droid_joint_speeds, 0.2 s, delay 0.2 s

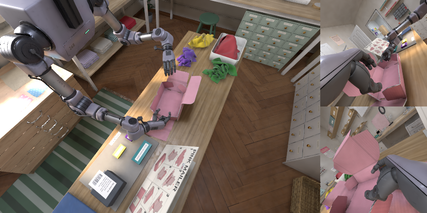R joints 9 3 83 76 -52 8, 545 -74 871, 3 98 -21, 100 -5 -7, 35, tips 15 12 124, 23 80 125, 5 43 74, -11 40 66, -27 38 60. L joints 4 23 112 80 -72 -58, 479 173 953, 27 -46 -85, -28 80 -53, 49, tips 15 -15 124, 23 -79 126, 5 -80 125, -14 -80 121, -35 -80 110. Torso joints 498. Base. Camera 680 -464 1669, -19 46 -87, 94 35 -2

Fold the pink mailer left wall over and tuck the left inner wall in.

[-0.01, -0.01, 0.02, -0.05, 0.00, 0.06, 0.61, 0.000, 0.000, 0.000, 0.000, 0.000, 0.000, 0.000, 0.000, 0.000, 0.000, 0.000, 0.000, 0.000, 0.000, 0.000, 0.00, 0.00, 0.00, 0.00, 0.00, 0.00, 0.49, 0.000, 0.000, 0.000, 0.000, 0.000, 0.000, 0.000, 0.000, 0.000, 0.000, 0.000, 0.000, 0.000, 0.000, 0.000, 0.000, 0.000, 0.000, 0.00]
